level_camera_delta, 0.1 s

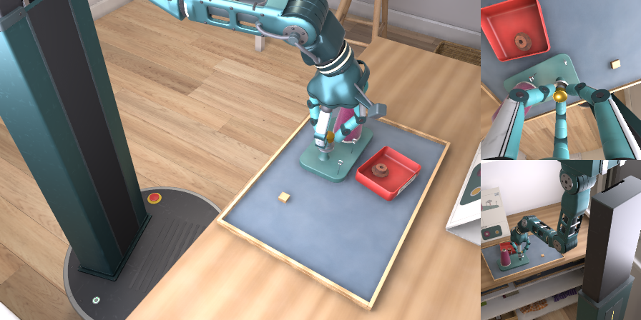R 158 521 570, 0 100 0, -100 0 -2, 21, tips 0 -20 153, 16 9 153, -16 9 152. Base. Camera 1368, 0 72 70, 100 1 0

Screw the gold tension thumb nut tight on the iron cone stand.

R500500500500480500503t500498499i502501499m499501499 B500500500
